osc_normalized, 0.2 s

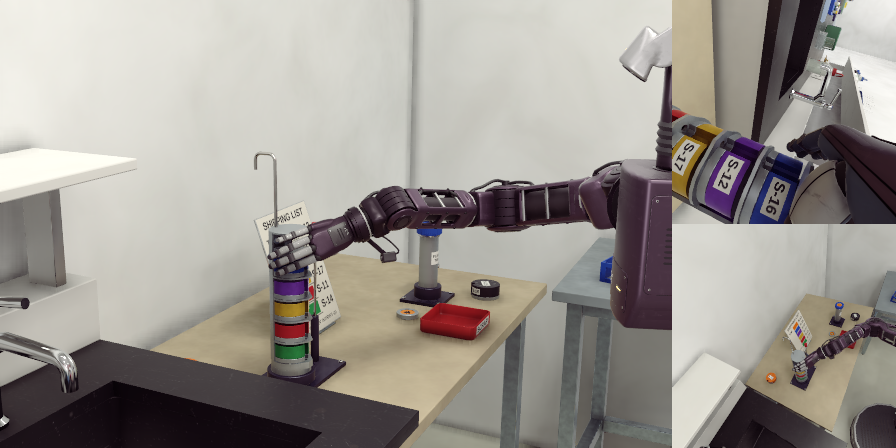R 644 -182 231, 84 -28 -46, 31 95 1, 81, tips 11 -18 100, 19 96 101, 3 101 103, -12 107 94, -32 103 72. Base. Camera 356 1291 678, 14 -96 -24, -99 -14 0

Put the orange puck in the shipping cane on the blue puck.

[-0.103, 0.035, 0.001, 0.000, 0.000, 0.000, -1.00, 0.000, 0.000, 0.000, 0.000, 0.000, 0.000, 0.000, 0.000, 0.000, 0.000, 0.000, 0.000, 0.000, 0.000, 0.000, 0.000, 0.000, 0.000]
